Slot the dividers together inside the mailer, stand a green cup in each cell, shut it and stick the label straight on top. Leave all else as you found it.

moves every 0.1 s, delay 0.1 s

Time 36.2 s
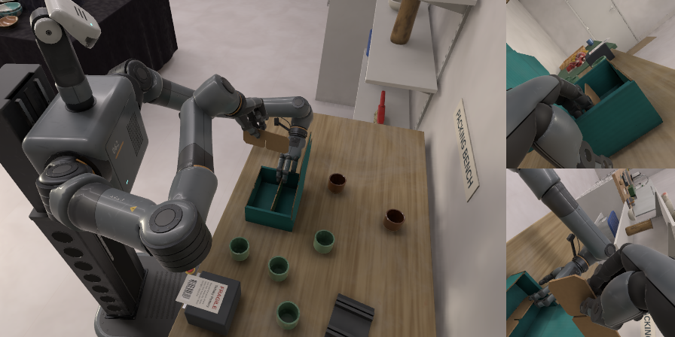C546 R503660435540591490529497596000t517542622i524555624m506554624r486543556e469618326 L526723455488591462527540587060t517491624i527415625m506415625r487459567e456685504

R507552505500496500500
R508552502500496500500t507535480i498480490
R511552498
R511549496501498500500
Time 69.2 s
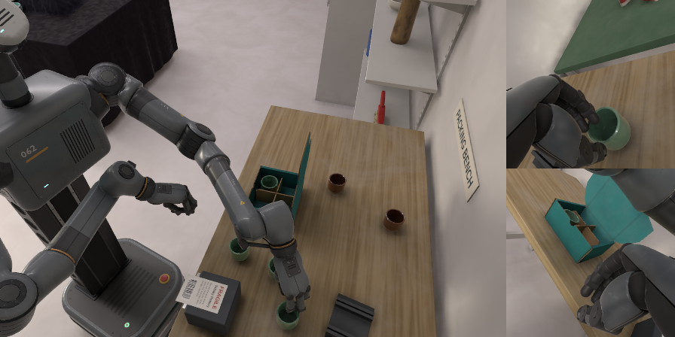C546 R447707406515599500597486517012t516533624i525561625m506561624r487540566e387658315 L519716341502600495461505592024t517474624i525433625m506433625r487460567e458670439

L498513499
L499507500
L500503500
L500501500
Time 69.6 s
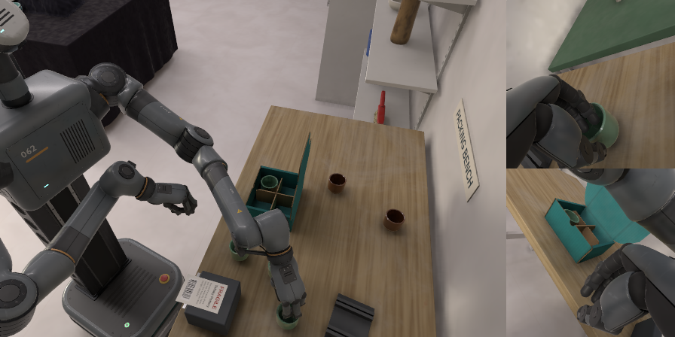C546 R447707406515599500597486517012t516533624i525561625m506561624r487540566e387658315 L517722340502600495461505592024t517474624i525433625m506433625r487460567e457672438

hold
hold
Lt500494500i500505500m500505500
hold
Li500505500m500505500
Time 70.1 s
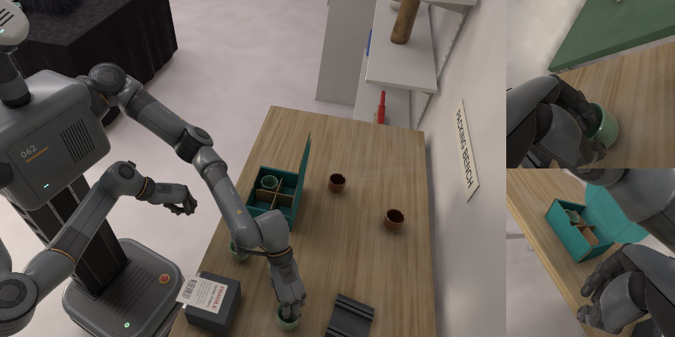C546 R447707406515599500597486517012t516533624i525561625m506561624r487540566e387658315 L517722340502600495461505592019t517471624i525435625m506436625r487460567e457672438

Lt500495500i499505500m500505500
Lt500495500i500505500m500505500
Lt500495500i499506500m500505500
Lt500494500i499506500m500506500
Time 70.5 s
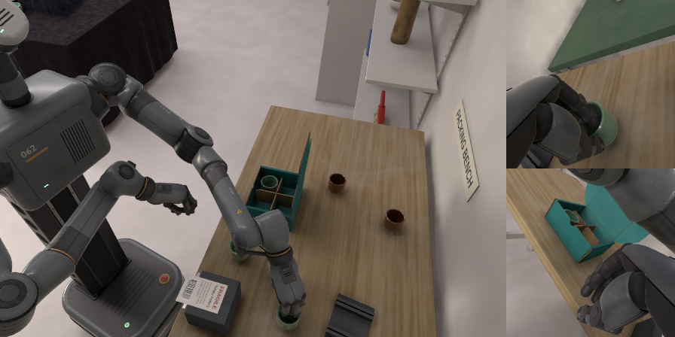C546 R447707406515599500597486517012t516533624i525561625m506561624r487540566e387658315 L517722340502600495461505592007t517466624i525441625m506442625r487460567e457672438

Lt500499500i499506500m500506500
Lt500496499i500502499m500502499r500500499
Lt501488496i500504498m500504497r500500497
Lt502480492i500506496m500506495
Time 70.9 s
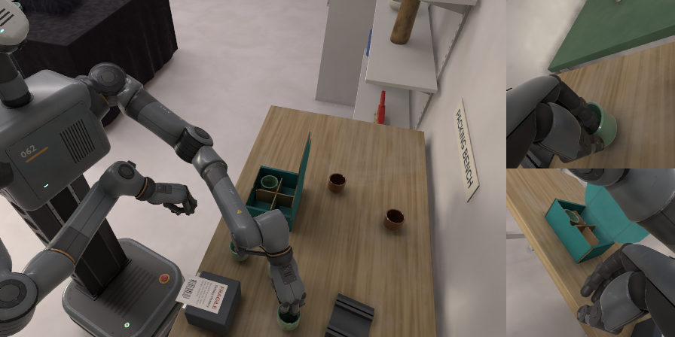C546 R447707406515599500597486517012t516533624i525561625m506561624r487540566e387658315 L517722340502600495461505592003t517465624i524445625m506445625r487460567e457672438

Lt502480492i499508496m500508495r500500497
Lt502484494i499509497m500508496r500500497
Lt501488496i499508498m500507497r500500497
Lr500500497
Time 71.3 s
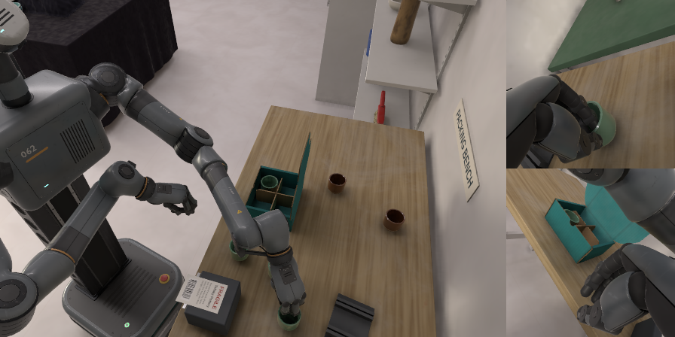C546 R447707406515599500597486517012t516533624i525561625m506561624r487540566e387658315 L517722340502600495461505592001t517462623i524444625m506444624r487460563e457672438

Lr500500497
hold
L500499500r500499497
L500496500
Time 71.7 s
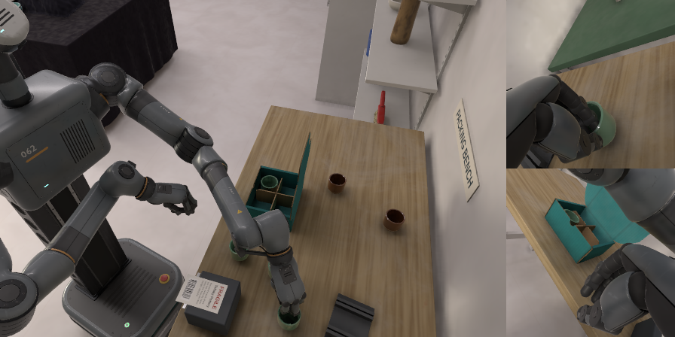C546 R447707406515599500597486517012t516533624i525561625m506561624r487540566e387658315 L517722340502600495461505592001t517463623i524445625m506445624r487460559e457672438

L499490502
L499482506t502487496r500499499e506497512
L499474513e509497520
L498468521t502486495r500499499e510498527
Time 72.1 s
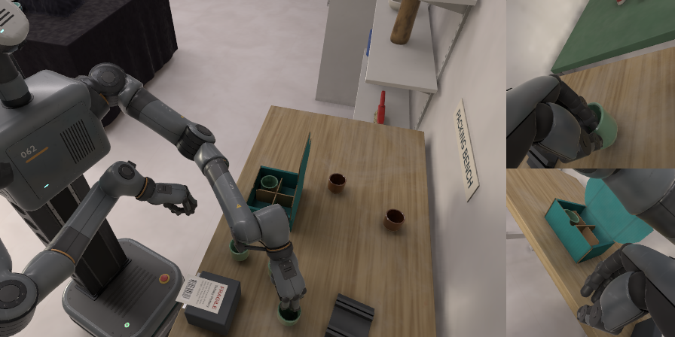C546 R447707406515599500597486517012t516533624i525561625m506561624r487540566e387657315 L517717342502600495461505592001t517462624i524445625m506444625r487458557e458671440

L497466528t502484494i499509496m500508496
L495465533t502483494i499510496m500509496
L491469537500500501500t502482493
L486473540
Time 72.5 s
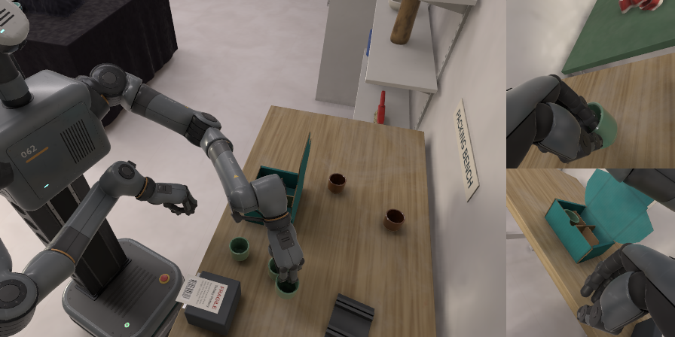C546 R447707406515599500597486517012t516533624i525561625m506561624r487540566e387658315 L516702355503600495461506592001t517462623i524445625m506444625r486457556e462671454

L481480543
L478486545
L476491546500501501500
L477495548499502501500
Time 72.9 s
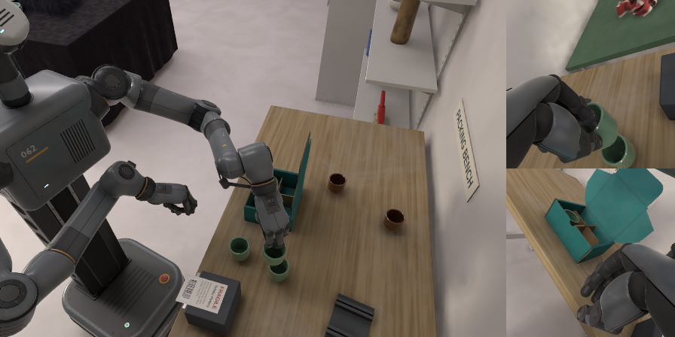C546 R447707406515599500597486517012t516533624i525561625m506561624r487540566e387658315 L507694374503600495461506592001t517462623i524445625m506444625r486457556e461673473

L481499550499503501500
L486501552500505501500
L492504553499505501500
L500506553499505501500
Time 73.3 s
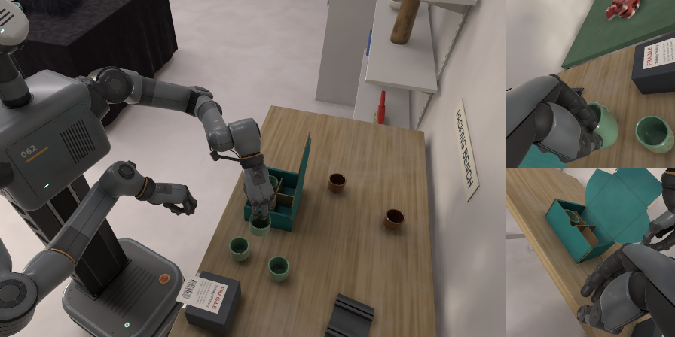C546 R447707406515599500597486517012t516533624i525561625m506561624r487540566e387658315 L500694396503600494466507594001t517462623i524445625m506444625r486457556e453674495

L506507553499505500500
L509508551499505500500
L510510548499505500500
L508510542499504500500
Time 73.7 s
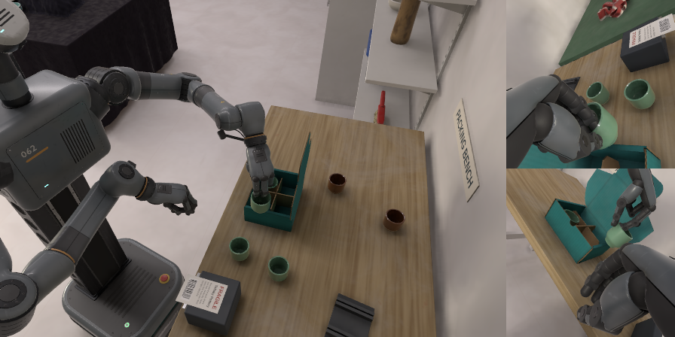C546 R447707406515599500597486517012t516533624i525561625m506561624r487540566e387658315 L502697418503600491473509596001t517462623i524445625m506444625r486457556e443671511

L504509533500503500500
L502507522500502500500
L500504511
L500501504
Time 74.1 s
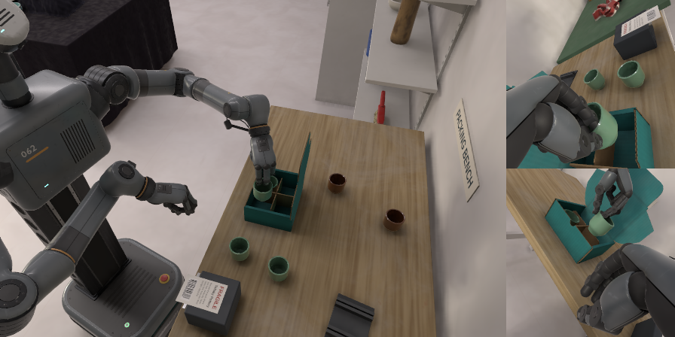C546 R447707406515599500597486517012t516533624i525561625m506561624r487540566e387658315 L504701430503599490478511597001t517462623i524445625m506444625r486457556e436670518

hold
hold
hold
L499502499
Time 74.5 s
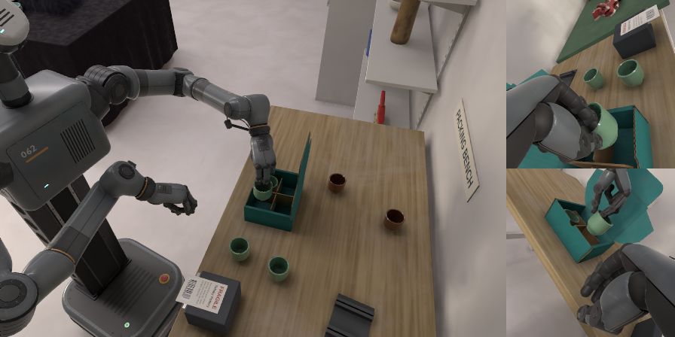C546 R447707406515599500597486517012t516533624i525561625m506561624r487540566e387658315 L504701431503599490478510597001t517462623i524445625m506444625r486457556e436670518

L499506498
L498512497501501499500
L498518497501501498500
L499524498
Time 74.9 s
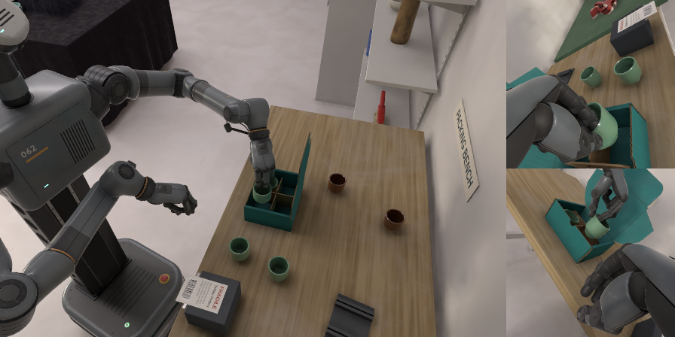C546 R447707406515599500597486517012t516533624i525561625m506561624r487540566e387658315 L504705430503600491478510597001t517462623i524445625m506444625r486457556e435671518

L499528500500500499500
L499528500
L499525500
L500519500
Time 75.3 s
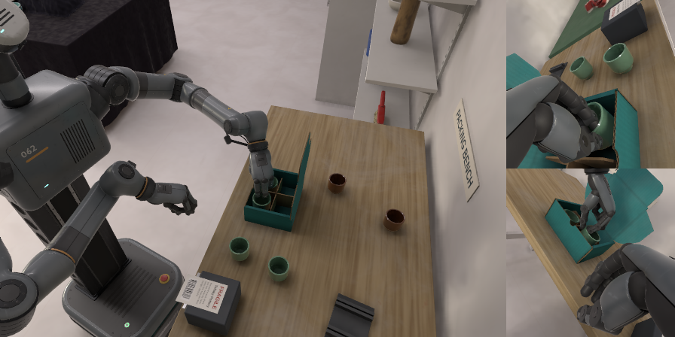C546 R447707406515599500597486517012t516533624i525561625m506561624r487540566e387658315 L504716430504599491479510597001t517462623i524445625m506444625r486457556e433675517

L499513500
L499507500t503483494i499511496m500510495
L500504500
hold
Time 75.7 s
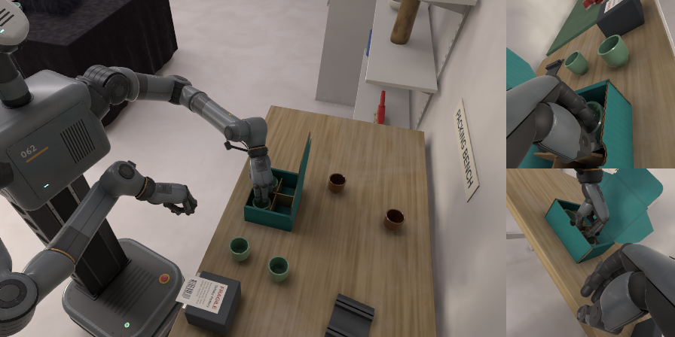C546 R447707406515599500597486517012t516533624i525561625m506561624r487540566e387658315 L504721430505599490478510597001t517462623i524445625m506445625r486457556e432677516

hold
hold
L500500500500500500500
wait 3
L500500500
hold
hold
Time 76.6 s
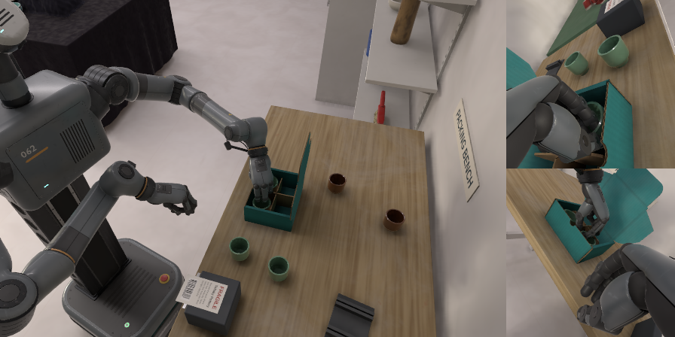C546 R447707406515599500597486517012t516533624i525561625m506561624r487540566e387658315 L504721429505599490478510597001t517462624i524445625m506445625r486457556e432677516

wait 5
R501495503500500501500 L500501500t502485495i499508497m500507497
R503488507500501502500 L500503501t501494499i500503499m500503499
R506477511500502503500 Lt500501500i500499500m500499500
R508467513500503504500 Lt500501500m500499500
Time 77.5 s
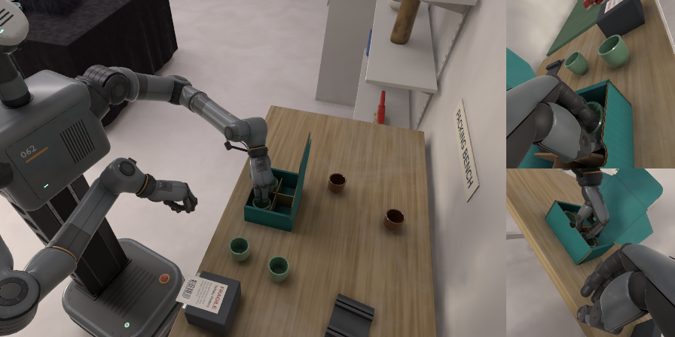C546 R447705407513599500598487517012t516533624i525561625m506561624r487540566e389657317 L504721429505599490479511597001t517463624i524445625m506445625r486457556e432677516

R510458511500503505500e519478512 L500502500t500501500i500498500m500498500
R511452506501504505500e516473509 Lt500502500i500498500m500498500
R510450496501504505500 L499499500t500504500i501494500m500495500r500500501
R508452486500503505500 L499496500r500501505
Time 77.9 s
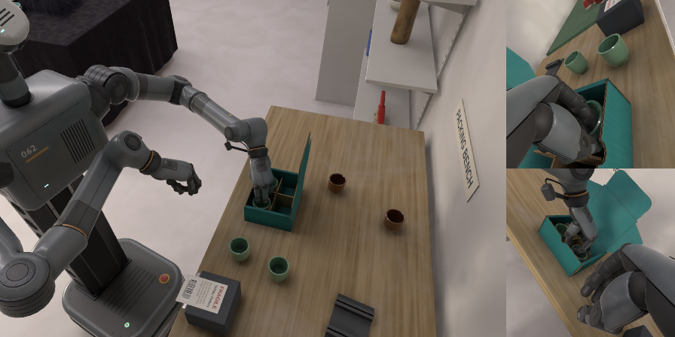C546 R452687411507600500599493512012t516533624i525561625m506561624r487540567e396648321 L504722430505599490478510597006t517465624i524443625m506442625r486457556e432677516

R507456475500503504500 L500490500t500502500i500497500r500503506
R506462466500502503500 L500485499r500502507
R506468459 L499478497501499500500m500501500r500501505
R505473454 L498473493m500501500r500500504
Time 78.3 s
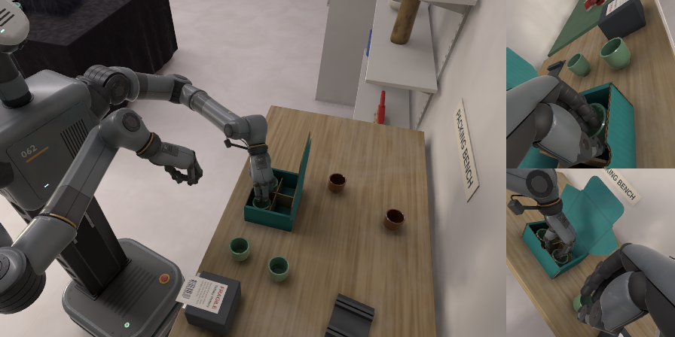C546 R454668402501600500600499508012t516533624i525561625m506561624r487540567e394639317 L504718430505599490478510597013t517468624i525438625m506438625r487460563e432676517

R504480450e469492475 L495474484501498499500
R503487448e466494476 L491477474501497498500
R503492447 L487483463502495497500
R503496446 L483488455502494497500
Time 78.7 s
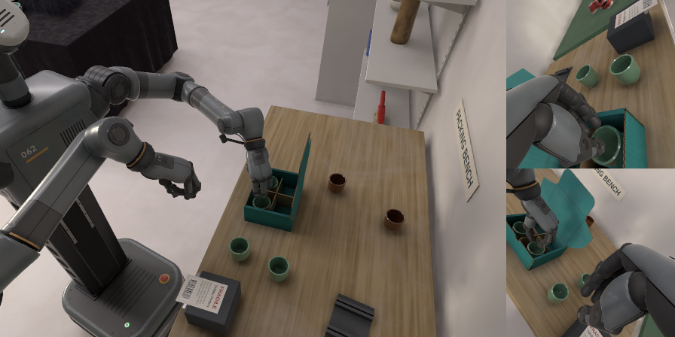C546 R456659381501600500600499508012t516533624i525561625m506561624r487540567e381636307 L501707423507599492476509597013t517468624i525439625m506439625r487460566e436673516

R504501446500500501500 L481497452503494497500
R505504447 L481504453503494496500
R505507448 L483511457502494496500
R505510448 L485514464501495497500
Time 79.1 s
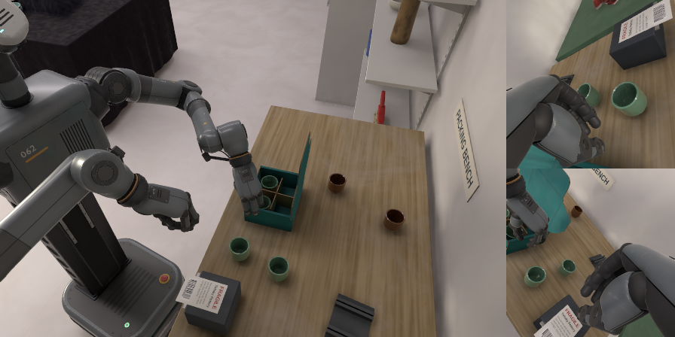C546 R458659357500600500600500508012t516533624i525561625m506561624r487540567e366637300 L494705404512599498467506594013t517468624i525439625m506439625r487460566e443678506

R505512447 L489512475501497498500
R506513449 L493508485
R506514454 L497504493t500499500
R506513461
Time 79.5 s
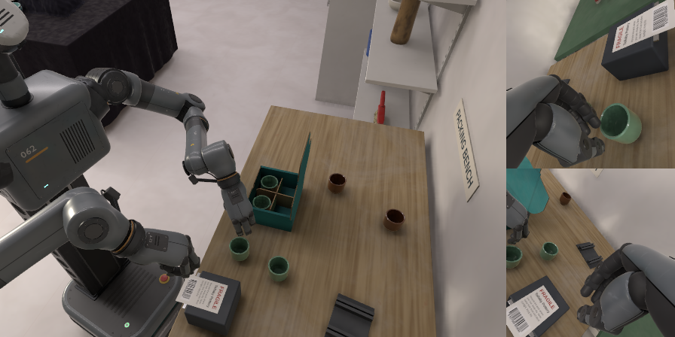C546 R460664334500600500600500508012t516533624i525561625m506561624r487540567e356639297 L489710392515599500462505592013t517468624i525439625m506439625r487460566e445684496

R505510471500501500500 L500500501
R503506482
R501503492
hold
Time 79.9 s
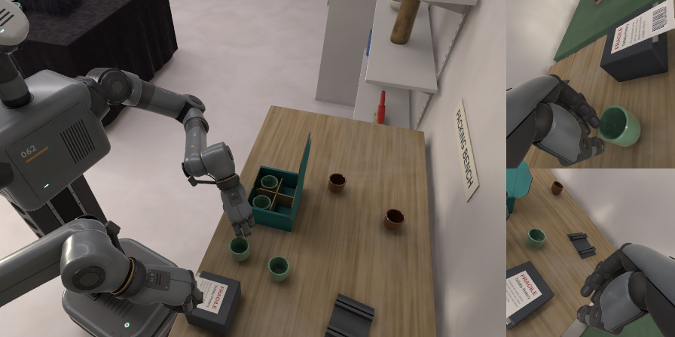C546 R462668321500600500600500507012t516533624i525561625m506561624r487540567e353640297 L489711392515599500462505592012t517467624i525439625m506439625r487460566e444684496

hold
R500499501
hold
hold
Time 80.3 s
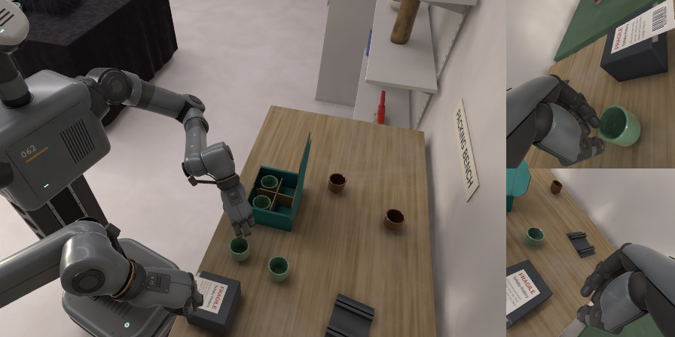C546 R462668321500600500600500507012t516533624i525561625m506561624r487540567e353641297 L489711392515599500462505592012t517467624i525439625m506439625r487460566e444684496

L498504499t500505500i500496500m500495500
L496508497t500506500i501494500m500494500
L495514495
L494518495500499499500
L495520496
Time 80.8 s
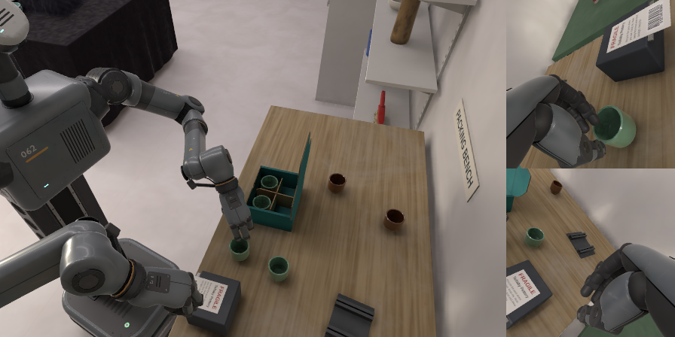C546 R462668321500600500600500507012t516533624i525561625m506561624r487540567e353640297 L488714391515599500462505592022t517472624i525433625m506434625r487460566e443685496

L497518497
L498513498
L499508500
hold
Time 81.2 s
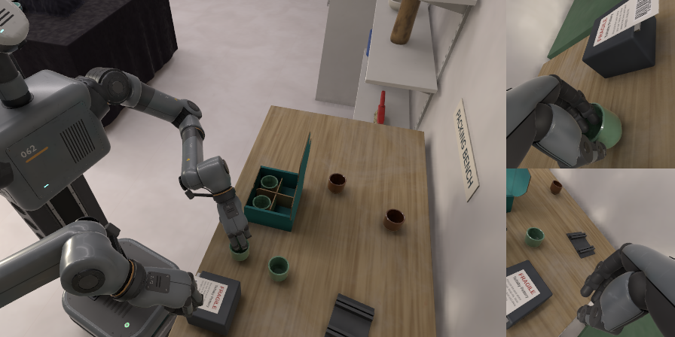C546 R462668321500600500600500507012t516533624i525561625m506561624r487540567e353641297 L486721389515599500461506592024t517473624i525433625m506433625r487460566e441688495

L500501500
hold
hold
Lt500495500i500504500m500504500
Lt500493500i499506500m500506500
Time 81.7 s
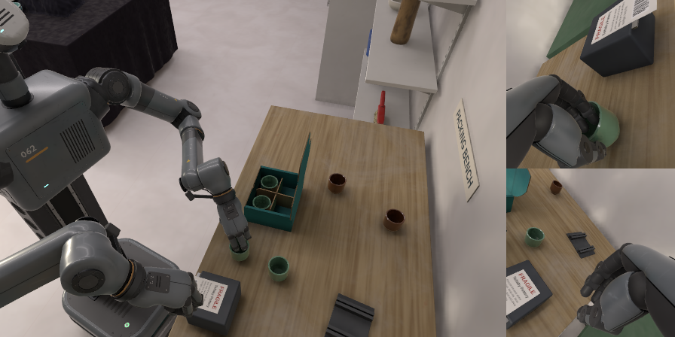C546 R462668321500600500600500507012t516533624i525561625m506561624r487540567e353641297 L486722389515599500461506592023t517473624i525433625m506433625r487460566e441689495

Li499506500
Lt500499500i499507500m500506500
Li499507500m500506500
Li499507499m500506499
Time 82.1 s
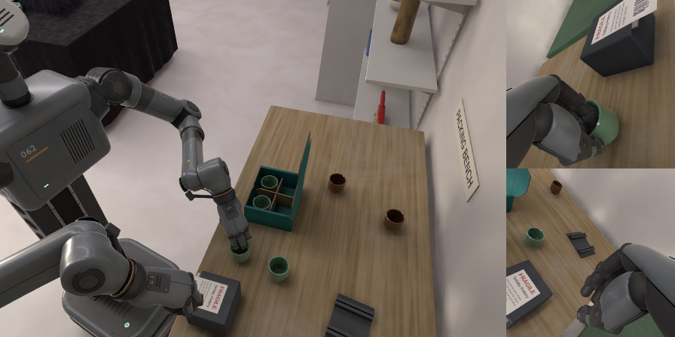C546 R462668321500600500600500507012t516533624i525561625m506561624r487540567e353641297 L486722389515599500461506592011t517468624i525440625m506441625r487460566e441689495

Li499507499m500506499
Lt500496499i500502499m500502499
Lt501490498i500503499m500503499r500500499
Lt501489497m500502498r500500497
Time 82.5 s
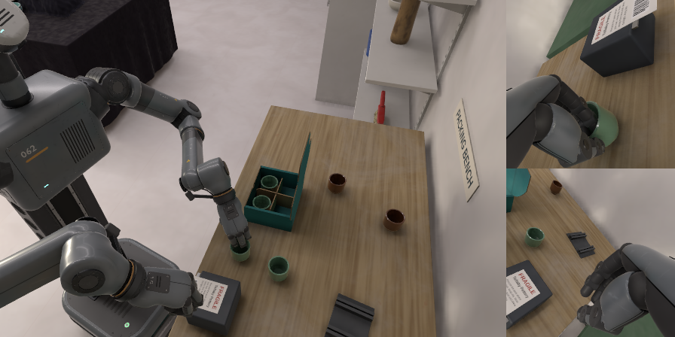C546 R462668321500600500600500507012t516533624i525561625m506561624r487540567e353641297 L486722389515599500461506592005t517468624i524447624m506446624r487460566e441689495

Li500504498m500503498
Lt501491497i500506498m500505498r500500497
Lt501489496i499507497m500506497r500500497
Lr500500497
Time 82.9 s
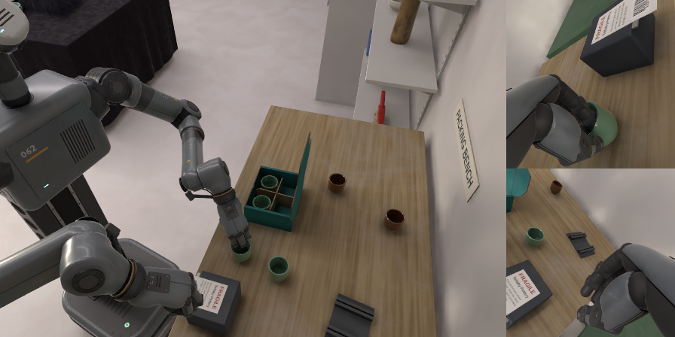C546 R462668321500600500600500507012t516533624i525561625m506561624r487540567e353641297 L486722389515599500461506592002t517465623i524446624m506446624r487460563e441689495

Lt501488496i499507497r500500497
Lt501487496r500500497
L500497500i499507497m500505498
L501493501i499508497r500499498
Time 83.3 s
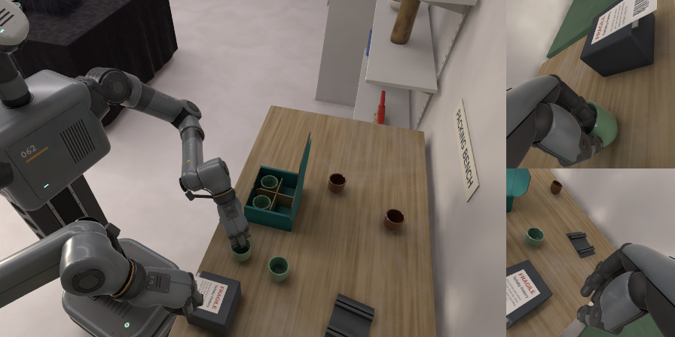C546 R462668321500600500600500507012t516533624i525561625m506561624r487540567e353641297 L486722389515599500461506592002t516465623i524447624m506447623r487460559e441689495

L503485503t502486496m500506497
L506477507500501500500r500499499
L512468513t502485495i499509496m500507496r500499499
L517464519500502500500t502484494i499510496m500508496r500499499
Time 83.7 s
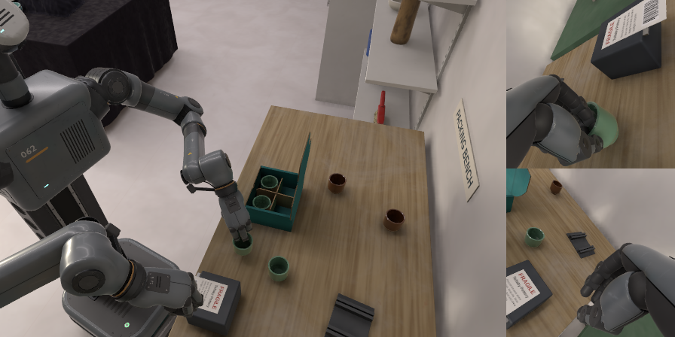C546 R462668321500600500600500507012t516533624i525561625m506561624r487540567e353641297 L488715391515599500462506592002t517464623i524446624m506446624r487459558e442686496

L522463523499504500500r500499499
L526465528499505500500r500499499
L529471532499504500500
L532478536499504500500
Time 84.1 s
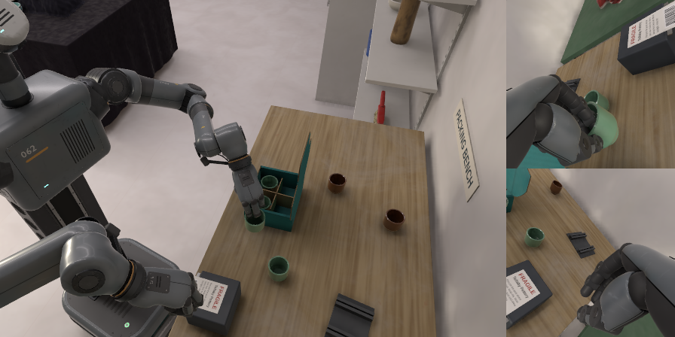C546 R462668321500600500600500507012t516533624i525561625m506561624r487540567e353641297 L498700402516599498468507594001t517464623i524446624m506447624r486457556e446677503

L533489538499505500500
L533499539499505500500
L530507536499505500500e494497509
Re500497500 L524512530499504500500
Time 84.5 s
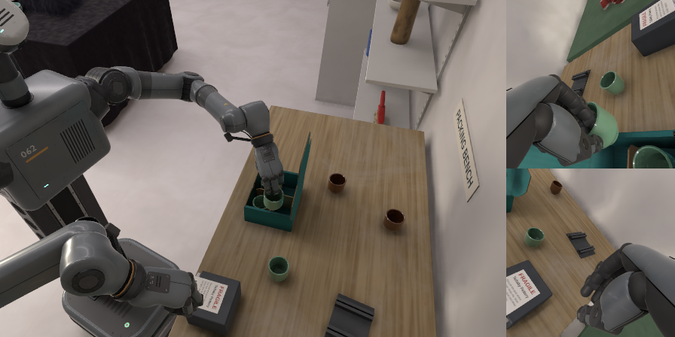C546 R462668321500600500600500507012t516533624i525561625m506561624r487540567e353641297 L512696418516599495475509596001t517464623i524446624m506447624r486457556e445669510

L516511521
L509508513500501500500
L503505505
L501501501
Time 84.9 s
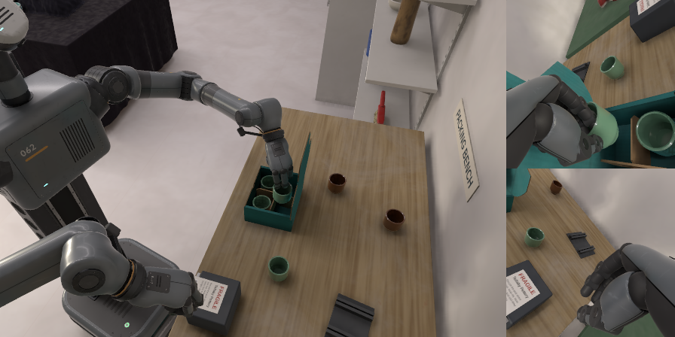C546 R462668321500600500600500507012t516533624i525561625m506561624r487540567e353640297 L519701426515599494478510597001t517464623i524446624m506447624r486457556e443669511

hold
L500499500
hold
L501501499499500499500
L502504498499501498500
